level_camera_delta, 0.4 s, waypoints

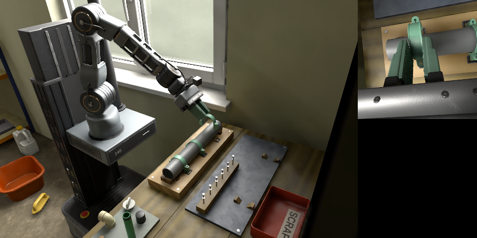R 53 492 847, 63 66 -42, -56 0 -83, 17. Base. Camera 612, -4 51 86, 100 7 0

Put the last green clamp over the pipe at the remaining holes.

R499538500500502499494
